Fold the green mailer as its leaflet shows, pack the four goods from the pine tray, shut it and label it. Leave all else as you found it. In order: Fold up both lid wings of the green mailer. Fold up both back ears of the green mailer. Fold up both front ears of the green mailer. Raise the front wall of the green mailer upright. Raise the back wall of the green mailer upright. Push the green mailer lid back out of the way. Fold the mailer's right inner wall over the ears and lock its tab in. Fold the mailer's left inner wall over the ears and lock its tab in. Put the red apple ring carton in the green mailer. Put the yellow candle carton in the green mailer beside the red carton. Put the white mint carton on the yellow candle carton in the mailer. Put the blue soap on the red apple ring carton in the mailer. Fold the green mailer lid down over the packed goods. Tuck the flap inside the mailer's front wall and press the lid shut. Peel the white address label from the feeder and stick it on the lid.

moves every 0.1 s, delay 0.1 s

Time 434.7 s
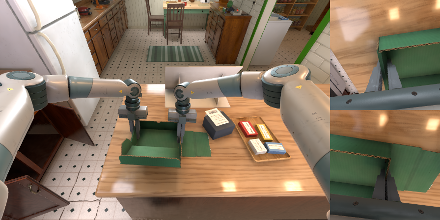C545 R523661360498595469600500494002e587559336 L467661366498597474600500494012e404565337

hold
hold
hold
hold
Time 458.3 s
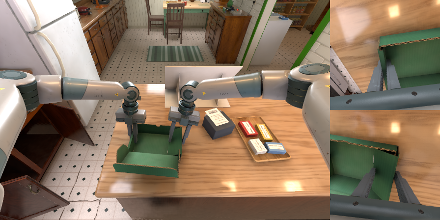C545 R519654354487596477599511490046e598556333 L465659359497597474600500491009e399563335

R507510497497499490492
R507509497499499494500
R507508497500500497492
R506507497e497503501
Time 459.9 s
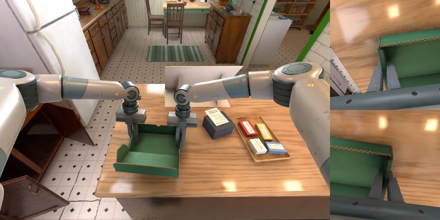C545 R522659353497597474600500491011e592557335 L465659359498597474600500490009e399562335

hold
hold
hold
hold
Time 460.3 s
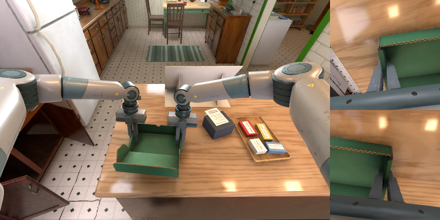C545 R522659353498597474600500491011e592557335 L465659359498597474600500490009e399562335

L499505498501500500510
hold
hold
hold
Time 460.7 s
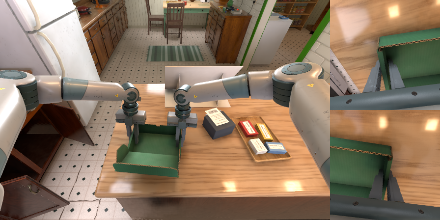C545 R522659352498597474600500491010e592557334 L465661358498597475600500490019e399563334

L501496500
L501482502
L501465506
L501453508
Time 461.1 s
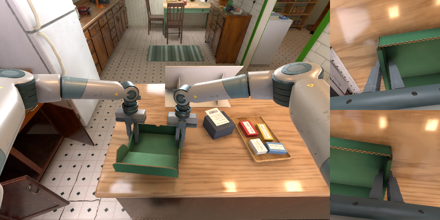C545 R522659352497597474600500491010e592557334 L466655359498597475600500490019e398560334

L501449508
L502449508
L502451508
L501466505
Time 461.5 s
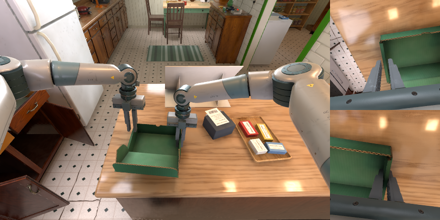C545 R522659352497597474600500491010e592557334 L466637362498597476600500490019e398550334

L501482502
hold
hold
hold
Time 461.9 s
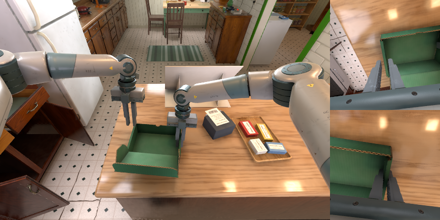C545 R522659352497597474600500491010e592557334 L466632363498597475600500490019e398548334

hold
hold
L501500499
hold
L501500499
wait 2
L519499484502499495481e498500499
L537499470504498489500e494501497
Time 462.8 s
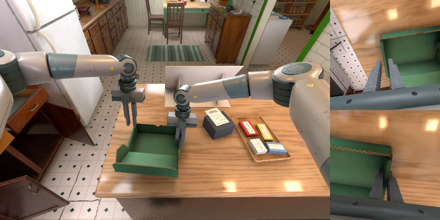C545 R522659352497597474600500491010e592557334 L466633363498597475600500491019e398548334

L549498461506498485500e492504496
L551497460506498484500
L552498461506498484500
L554500464505498484500
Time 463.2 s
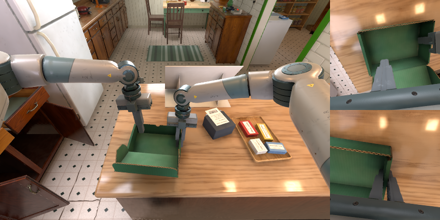C545 R522659352497597474600500491010e593557334 L484632350515597483598483492000e395550333

L557505471503498485500
L560511478502498487500
L561515485501499488500
L559518488500499489500e532527512
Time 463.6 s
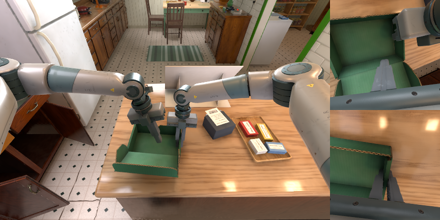C545 R522659352497597474600500491010e593557334 L504635340532594487594467493000e402557336

L545521492500500492500e528524509
L529525494
L514524497
L505522498
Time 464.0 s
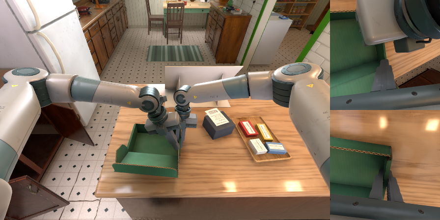C545 R522660352497597474600501491010e592557334 L519644338540591487591459493000e410566339

L500520500
L500526500500499500500
L501525500
hold
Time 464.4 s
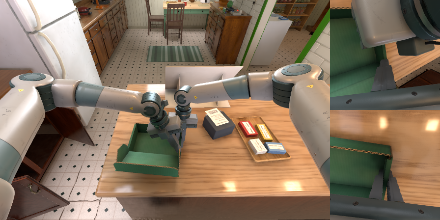C545 R523660353497597475600501491010e593558336 L521646339543590489590456493000e409568339

hold
R499500500500500500520 L500524499498500503510
L500524499498500504507
L503521499
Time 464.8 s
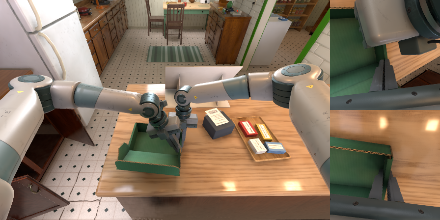C545 R522660354496597475600501491026e593558336 L520647339544589489589455493012e409569339

R501499501
R501495502 L495517500
R500477505 L491498500
R501457509 L484477501e494477501
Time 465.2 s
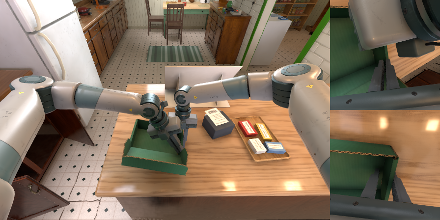C545 R522659353497597475600501491030e593557336 L521646339544589489589455493006e408568339

R501443511 L474464504500500507500
R505441509500499500500 L462459506502500510500
R518451509501491500500 L449469507503500514500
R534467511502482500500 L442479510504500515500
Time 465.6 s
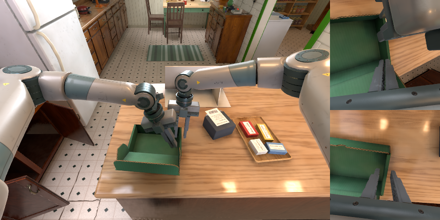C545 R523640356497597475600501492030e596544333 L510635340536593489593463493004e402556336

R551487514503474500500 L436488510504500515500
R561500515505468501500 L433493508503500513500e466479482
R567506515505465501500e537501485 L430497504502500510500e459485476
R569505514505464502500e539500482 L428498500502500508500e454490471
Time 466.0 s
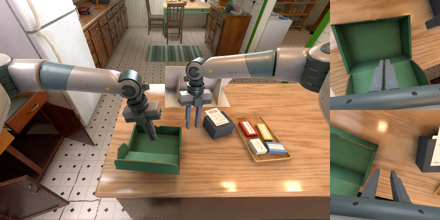C545 R542634362504598480597502526030e608542328 L487630344520598494598480492004e389547330

R568503514505464502500 L425499497502500507500e453495466
R568503513505463502500 L425501497502500507500e453498463
R568502514505463503500 L426501498502500506500e455499460
R568503515504464504500 L426501498502501506500e458499458
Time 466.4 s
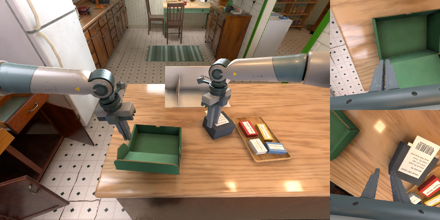C545 R567636368508599489575501567030e624542320 L459631343512599497599488492004e371546315

R568506515503464504500 L426501498502500506500
R568509514503464504500 L427500498502500507500
R566511514503463504500 L427500498502500507500
R566514514503463504500 L430500498501500506500
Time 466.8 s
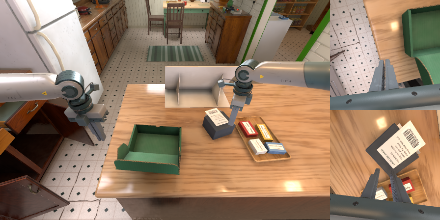C545 R592639374505600496537502593030e638546309 L432631343505600499600495491004e356547298

R565517514502464505500 L452500498501500504500
R561519512502466505500 L478500499
R542513509501477503500
L501500500
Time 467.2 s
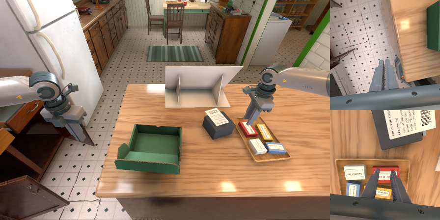C545 R615645379499600500494500600030e645553303 L416632343501600500600499491004e351548290

L501500499500500501500
R499498499501499499500
R499498498 L499499498
hold
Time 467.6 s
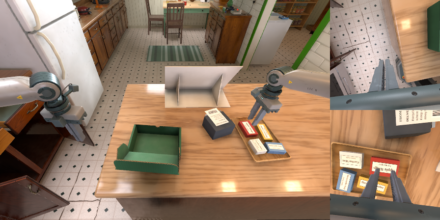C545 R617646380499600500488500599030e645553302 L416632343500600500600500491004e351548290

hold
R500500499
R500500499 L501499500
R500500498
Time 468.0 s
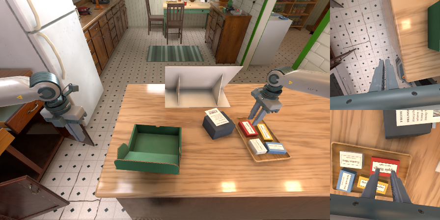C545 R617646380500600500488500599030e645553302 L416632343500600500600500491004e351548290

hold
hold
hold
R500499499500500500540
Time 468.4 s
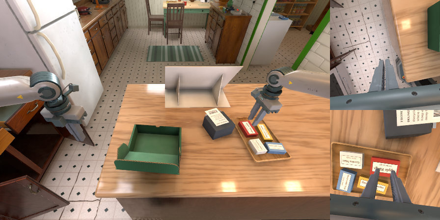C545 R617646380500600500488500599030e645553302 L416632343500600500600500491004e351548290

R500499499500500500540
R500499499500500500540
R500499499500500500540 L500499499
R500499499500500500537
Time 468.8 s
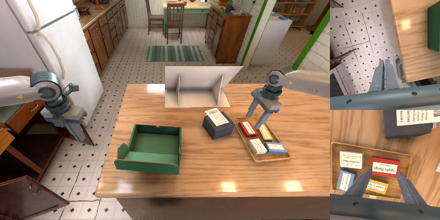C545 R617646380500600500488500599099e645553302 L416632343500600500600500491004e351548290

hold
R500502499
R500517498e495508506
R499534497500499500500e492514508 Le502496503
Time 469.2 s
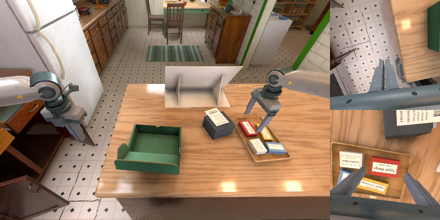C545 R617648380500600500488500599107e645553303 L416631343500600500600500491004e351548290

R499540497e491518509
R500534498e492519508
R501521498
hold
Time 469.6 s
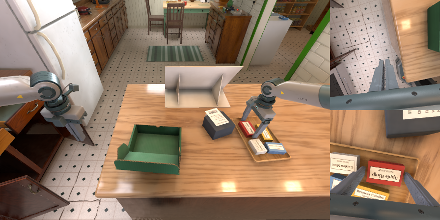C545 R617661379500600500487500599107e642559305 L416631343500600500600500491004e351547290

hold
hold
hold
hold
hold
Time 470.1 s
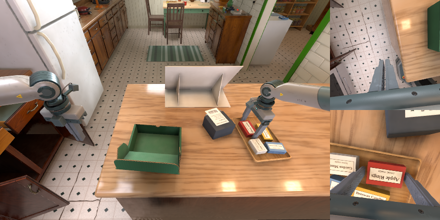C545 R617661379500600500487500599107e643559305 L416631343500600500600500491004e351547290

hold
hold
R500498499
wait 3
R500499499500500500497
R500499499500500500496
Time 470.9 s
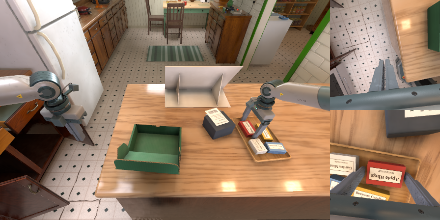C545 R617661379500600500487500599107e643559305 L416631343500600500600500491004e351547290

R500499499500500500497
hold
R500499499500500500497
hold
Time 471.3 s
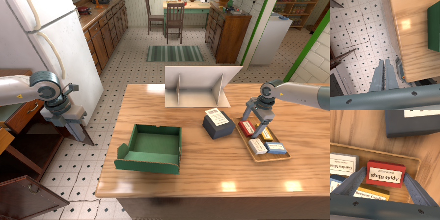C545 R617661379500600500487500599098e642559305 L416631343500600500600500491004e351547290

R500499499500500500497
hold
R500500498500500500497
hold
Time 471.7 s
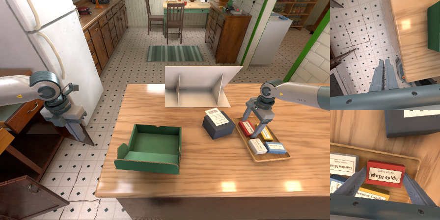C545 R617661379500600500487500599094e642559305 L416631343500600500600500491004e351547290

R499495498
R496475498
R490451498500501500500
R480437496500502500500
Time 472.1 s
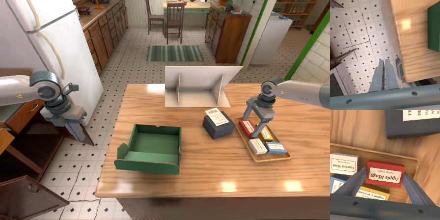C545 R616653379500600500488500599093e643555303 L416631343500600500600500491004e351547290

R469437493500503500500
R457446491500503500500e494472505
R447457490500503500500e488476511
R439471488499503500500e481482518
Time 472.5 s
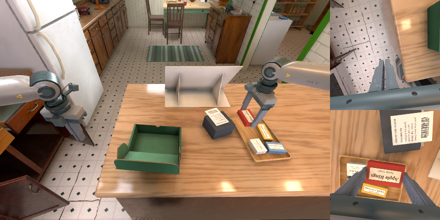C545 R601633377500600501491499600093e643545304 L416631343500600500600500491004e351547290

R435482487499503500500e477487521
R432491487499503501500e473491524
R431496486500503501500
R430498486500503501500
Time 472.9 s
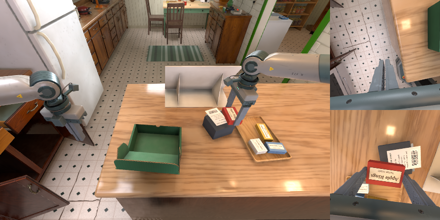C545 R577628372500600500495500600093e634540312 L416631343500600500600500491004e352547290

R430499486500503500500
R431500486
R431501487500503501500
R431503486500503501500e454501527
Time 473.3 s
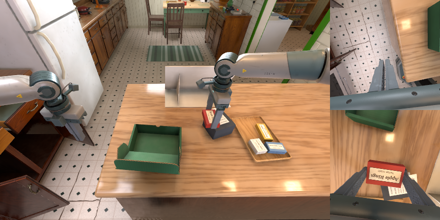C545 R551629367500600500499500600093e620540322 L416631343500600500600500491004e352547290

R431505486500503501500e451502526
R432507486500503501500e447504525
R432509487500503501500e444506523
R433510487
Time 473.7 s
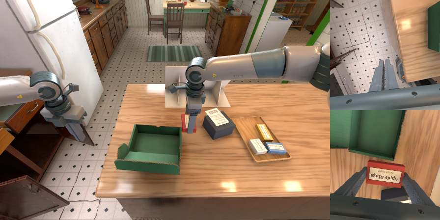C545 R525632363500600500503500600093e601541331 L416632343500600500600500491004e352547290

R433510486500502500500
R433510486500503500500
R432510487501503501500
R432510487501503501500
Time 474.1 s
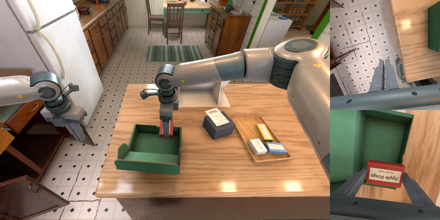C545 R500636358500600499507501600093e579544337 L417632343500600500600500491004e352547290

R436510487501503501500
R457506491
R481502495
hold
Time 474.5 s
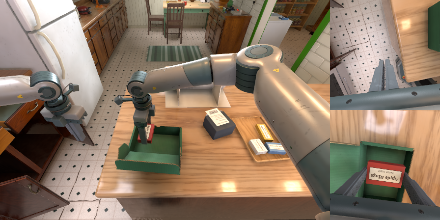C545 R483639355500600500509500600093e564547338 L417632343500600500600500491004e353547290

hold
hold
hold
hold
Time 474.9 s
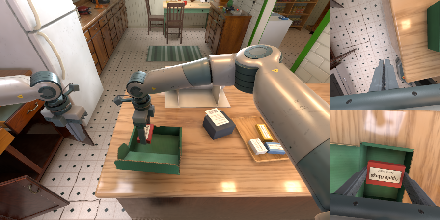C545 R483639355500600500509500600093e563548338 L417631343500600500600500491004e352547290

R501517499
R502535498500499500500
R503549498e492532500
R503548499e492530499
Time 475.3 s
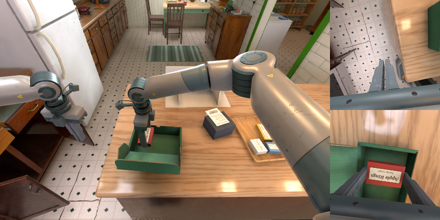C545 R483649355500600500508500600093e562554338 L417631343500600500600500491004e352547290

R502539499
R501527498
R501515498
hold
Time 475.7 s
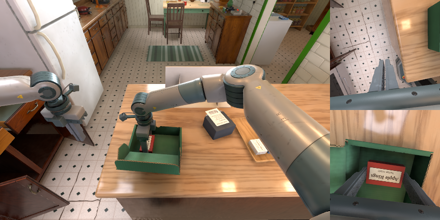C545 R483662355500600500508500600093e561562338 L417632343500600500600500491004e352547290

hold
hold
R501500499500499500508
hold
hold
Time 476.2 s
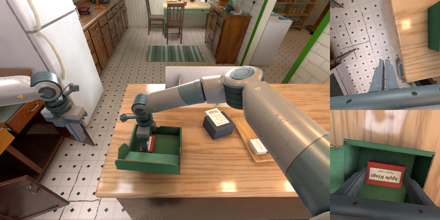C545 R483662355500600500508500600102e561562338 L417632343500600500600500491004e352547290

hold
R501494498
R501472498
R503449499
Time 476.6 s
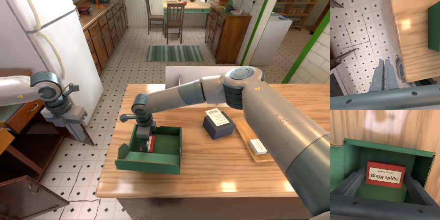C545 R483661355500600500508500600101e561560338 L417632343500600500600500491004e352547290

R515440501500496500500
R530448502500492500500
R549466505500486500500
R564481507499481500500
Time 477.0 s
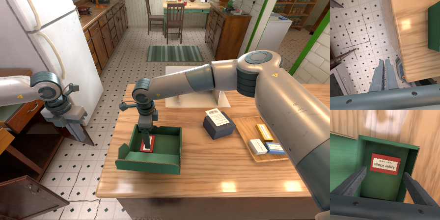C545 R490642356500600500501500600101e573548338 L417632343500600500600500491004e353547290

R571491508499479500500
R573494508500478500500e562492487
R572495508500478500500
R572495507500478499500
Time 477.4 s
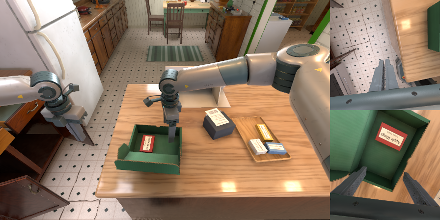C545 R515638359499600500474499597101e596544333 L417632343500600500600500491004e352547290

R573496507500479499500
R573497508500479499500
R574498508500478500500
R573499508499478500500e547501473
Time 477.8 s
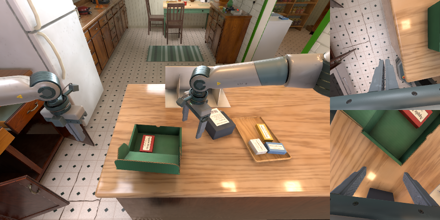C545 R542637363500600500449500586101e618544324 L417632343500600500600500491004e352547290

R573500507500478500500e543499472
R572499508500478499500
R573500508500478499500
R573501508500478499500
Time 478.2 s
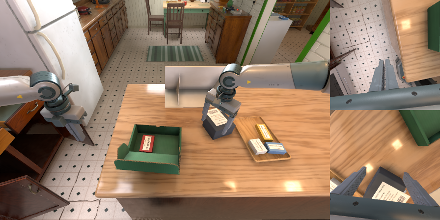C545 R568637366499600500427500568101e634544313 L416631343500600500600500491004e351547290

R573504507500478500500
R572506508501478500500
R572508508501478500500e523507476
R572510508501478499500e518506480
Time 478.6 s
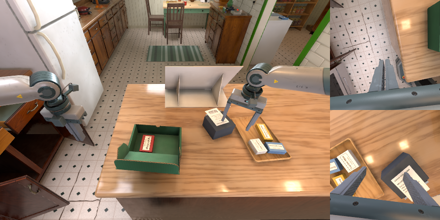C545 R595639369499600500411499545101e645547302 L416631343500600500600500491004e351547290

R571512507500478499500
R571513507500478499500
R571514508500478499500
R567512508501479499500
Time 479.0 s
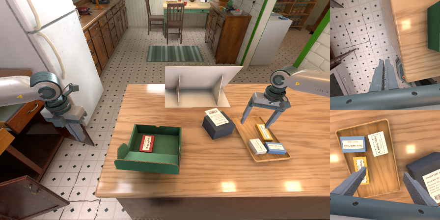C545 R621643373499600499402499518101e650551296 L416632343500600500600500491004e351547290

R545508504501486499500
R521503501
hold
hold
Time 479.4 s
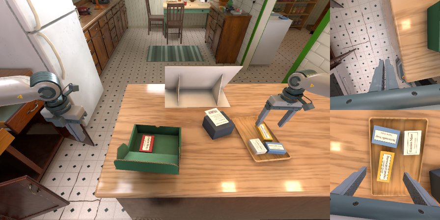C545 R636647374499600500400499503101e651553294 L416631343500600500600500491004e351547290

hold
hold
hold
R499515498500500500460
